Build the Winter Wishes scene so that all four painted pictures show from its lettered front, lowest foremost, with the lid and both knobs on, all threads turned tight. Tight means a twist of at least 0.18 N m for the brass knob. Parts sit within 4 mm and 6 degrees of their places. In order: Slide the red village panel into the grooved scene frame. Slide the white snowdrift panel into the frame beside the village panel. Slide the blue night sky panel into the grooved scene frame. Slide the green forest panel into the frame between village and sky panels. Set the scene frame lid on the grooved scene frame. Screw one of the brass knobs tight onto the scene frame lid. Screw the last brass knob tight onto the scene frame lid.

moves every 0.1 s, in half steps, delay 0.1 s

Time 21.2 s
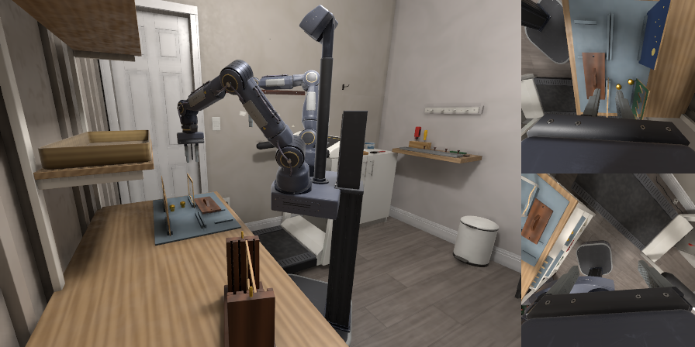C514 R489518610500600500535500594110e568456607 L420552520501600499408500461028e477470472

L458524592502496502500e439548563
L460540588502496500500
L465552577502496500500
L476556553500498502500
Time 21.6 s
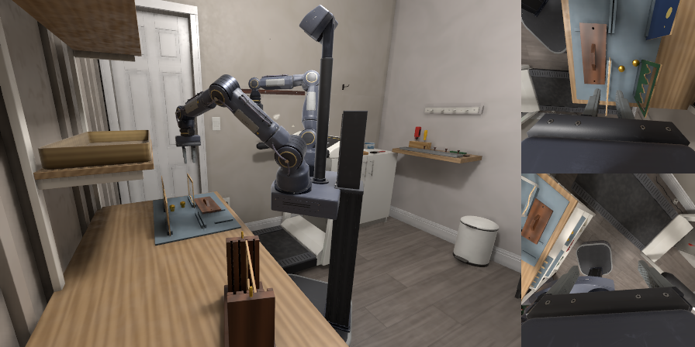C514 R489518610500600500535500594110e568456607 L411560539501600500409501458028e465481486

L487550529500498502500
L495534512
L500522504
L502514500
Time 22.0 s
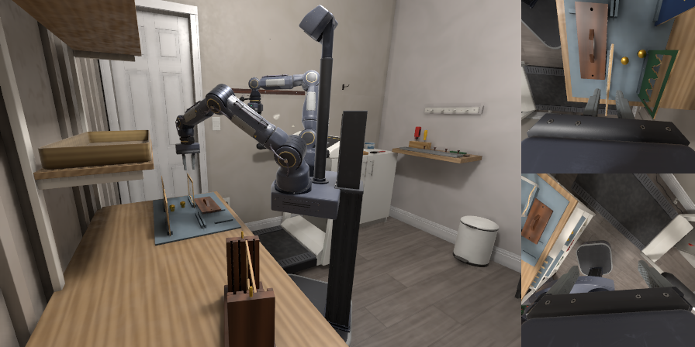C514 R489518610500600500535500594110e568456607 L409569543500600500409500458028e462486490

L502510498
L502506496
hold
hold
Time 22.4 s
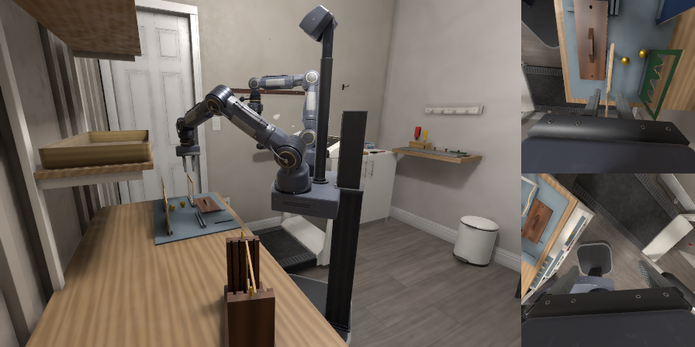C514 R489518610500600500535500594110e568456607 L409570543500600500409500458028e461486490

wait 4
L502500498
hold
hold
hold
L500512498
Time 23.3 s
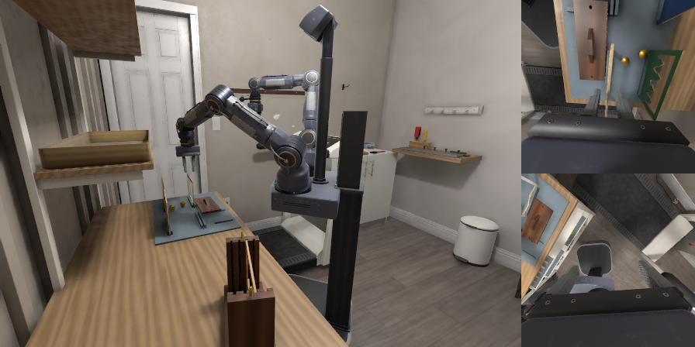C514 R489518610500600500535500594110e568456607 L409571543500600500409500458028e461486490

L500526498500498502500
L500536496
L502536498
L502534498502500500500
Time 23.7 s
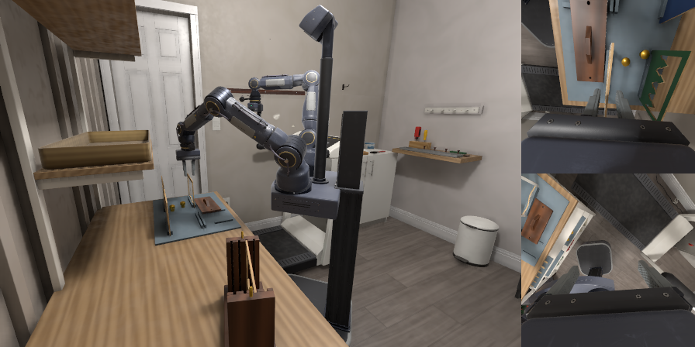C514 R489518610500600500535500594110e568456607 L409578542500600500410500457028e460488491

L502528498
L502514498
Le494508498
L502498500
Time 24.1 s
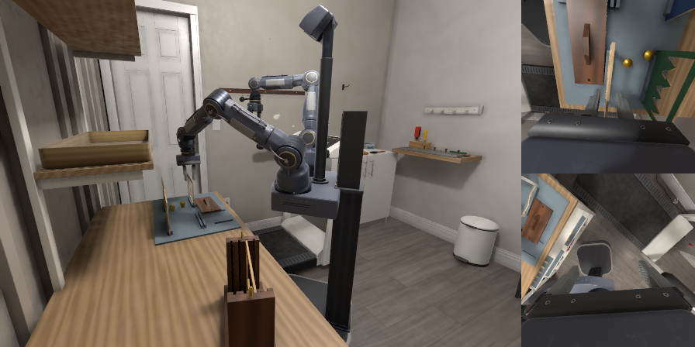C514 R489518610500600500535500594110e568456607 L409581542499600501410500457028e459490491

L502500498500500500472
hold
hold
hold
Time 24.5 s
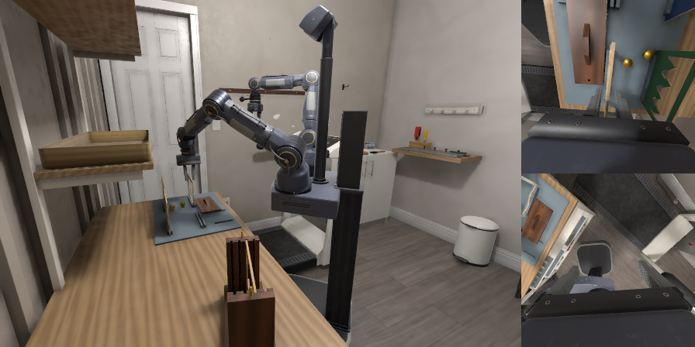C514 R489518610500600500535500594110e568456607 L409582542500600500410500457009e459490490

L502498500
hold
hold
hold
L502478498
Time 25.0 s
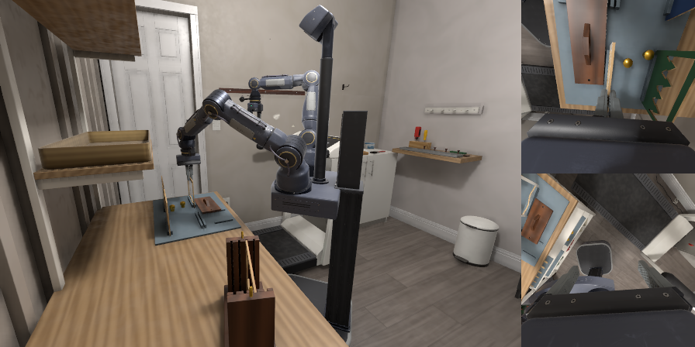C514 R489518610500600500535500594110e568456607 L409582542500600500410500457003e459490491

L502458496
L509436484
L517424469500502500500
L530424445500504500500
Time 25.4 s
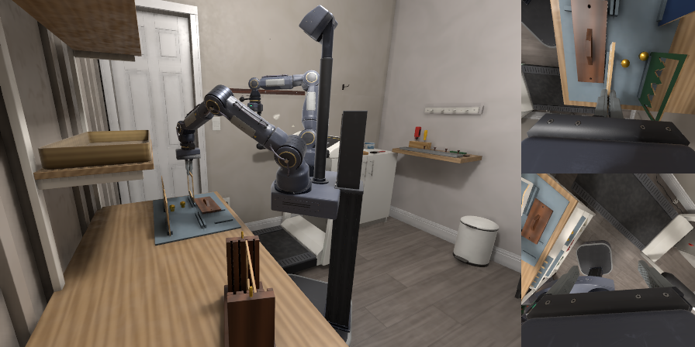C514 R489518610500600500535500594110e568456607 L410570539499600501410500457003e463483487

L539432424500504500500
L544444412500504498500e551450428
L548454406498504498500e555456428
L550462404498504498500
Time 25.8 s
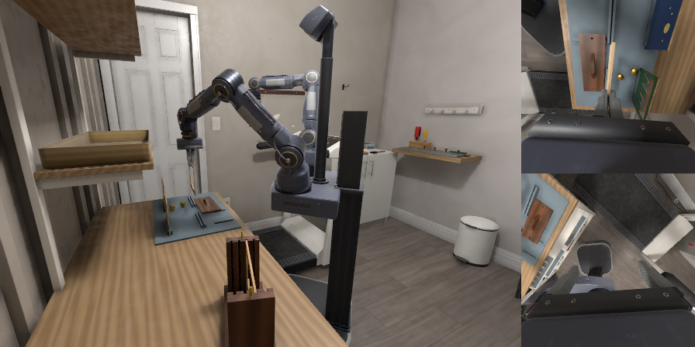C514 R489518610500600500535500594110e568456607 L419558522499600501408500460003e474472472

L552464400500504500500
L552466400500504500500
L552470400500504500500
L550474402500504498500
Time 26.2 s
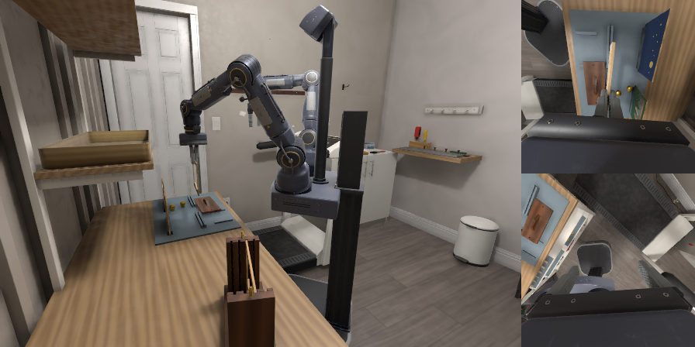C514 R489518610500600500535500594110e568456607 L430551501499600501407499463003e491463460

L550474400500504498500
L550476400498504498500
L552476400498504500500
L552476402500504500500
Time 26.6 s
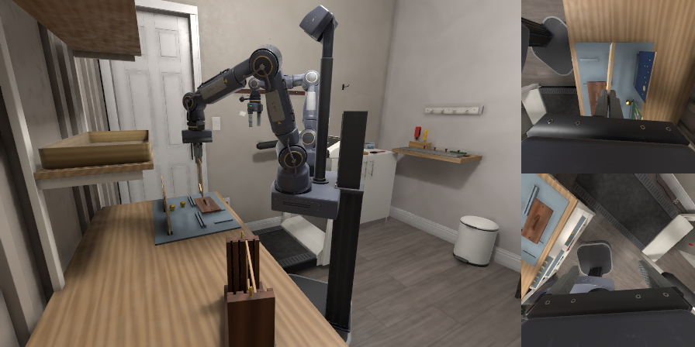C514 R489518610500600500535500594110e568456607 L440546480499600501406500466003e510458456

L550476402500504500500
L552474398500504500500
L552474402498504498500
L550472404498504498500
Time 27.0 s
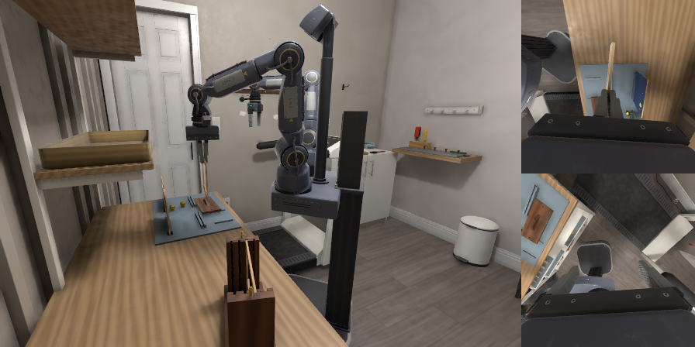C514 R489518610500600500535500594110e567456607 L451541459499600501405500469003e525455457

L550472402500504500500
L552472400500504500500
L552472398498504500500
L552474400498504500500
